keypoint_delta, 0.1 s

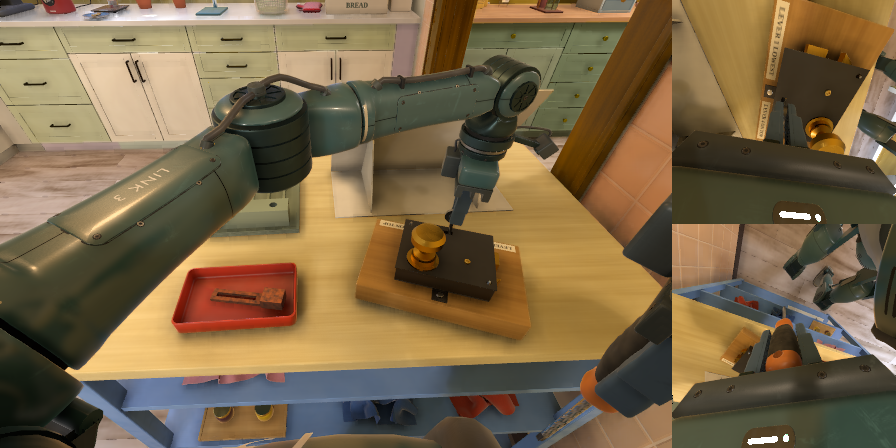R 189 203 89, 1 100 -1, -80 0 -60, 33. L 203 350 410, -2 100 1, -29 0 -96, 4. Base. Head 19 42. Camera 468, 0 67 74, 100 0 0

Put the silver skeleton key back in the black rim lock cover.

R500500500474500480527500520 L510500497489500508486500499 B500500500 E499500
